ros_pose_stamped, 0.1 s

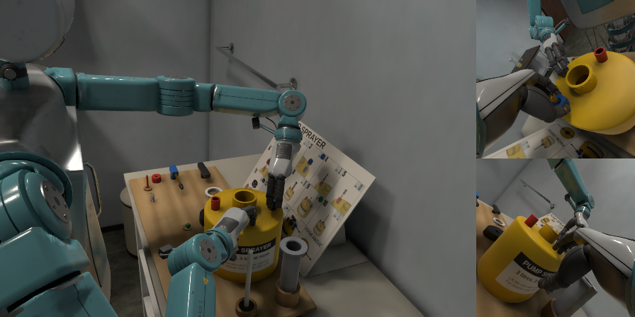R 427 -43 149, 45 35 -82, 63 52 57, 70, tips 15 4 124, 23 89 125, 6 89 125. L 541 20 189, 0 -1 -100, 53 85 -1, 22, tips 25 -30 123, 24 -70 125, 5 -64 124. Base. Camera 143 -644 696, 36 81 -47, 92 -39 5
right_pose: {position: {x: 0.4273, y: -0.0428, z: 0.1493}, orientation: {x: 0.411, y: 0.861, z: 0.269, w: 0.135}}
right_gripper: {position: 0.0700}
right_thumb: {thumb_x: 0.0151, thumb_y: 0.0042, thumb_z: 0.1243}
right_index: {index_x: 0.0233, index_y: 0.0891, index_z: 0.1255}
right_middle: {middle_x: 0.0064, middle_y: 0.0892, middle_z: 0.1251}
left_pose: {position: {x: 0.5409, y: 0.0204, z: 0.1890}, orientation: {x: 0.277, y: 0.961, z: -0.003, w: 0.000}}
left_gripper: {position: 0.0223}
left_thumb: {thumb_x: 0.0255, thumb_y: -0.0298, thumb_z: 0.1234}
left_index: {index_x: 0.0237, index_y: -0.0703, index_z: 0.1255}
left_middle: {middle_x: 0.0045, middle_y: -0.0638, middle_z: 0.1242}
base: {forward: 0.0000, left: 0.0000, turn_left: 0.000}

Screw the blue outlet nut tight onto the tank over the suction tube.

right_pose: {position: {x: 0.4270, y: -0.0456, z: 0.1313}, orientation: {x: 0.420, y: 0.866, z: 0.244, w: 0.119}}
right_gripper: {position: 0.0549}
right_thumb: {thumb_x: 0.0154, thumb_y: 0.0045, thumb_z: 0.1240}
right_index: {index_x: 0.0231, index_y: 0.0885, index_z: 0.1255}
right_middle: {middle_x: 0.0057, middle_y: 0.0651, middle_z: 0.1221}
left_pose: {position: {x: 0.5402, y: 0.0214, z: 0.1880}, orientation: {x: 0.275, y: 0.961, z: -0.001, w: -0.001}}
left_gripper: {position: 0.0252}
left_thumb: {thumb_x: 0.0248, thumb_y: -0.0278, thumb_z: 0.1234}
left_index: {index_x: 0.0237, index_y: -0.0722, index_z: 0.1255}
left_middle: {middle_x: 0.0045, middle_y: -0.0658, middle_z: 0.1242}
base: {forward: 0.0002, left: 0.0000, turn_left: 0.000}
